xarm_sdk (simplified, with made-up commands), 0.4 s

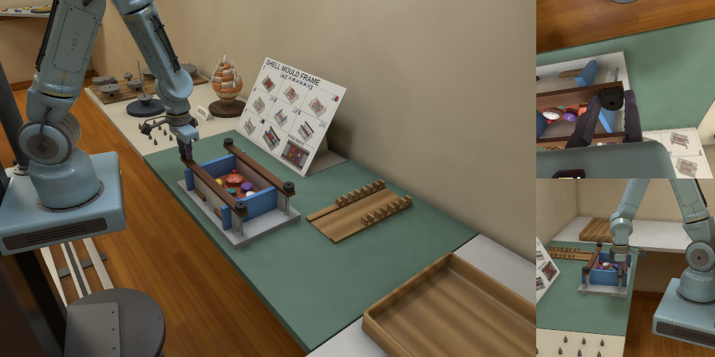R 372 42 121, 0 0 -100, -30 95 0, 35. Base. Camera 265 -961 657, 29 78 -55, 94 -35 0
arm.set_servo_cartesian([371.9, 42.3, 121.1, -180.0, -0.2, -162.5])
arm.set_gripper_position(413)
base.move(0.0, 0.0, 0.0)

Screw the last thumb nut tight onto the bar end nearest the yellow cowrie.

arm.set_servo_cartesian([361.6, 31.3, 121.0, -180.2, 0.0, -110.5])
base.move(0.0, 0.2, 0.0)
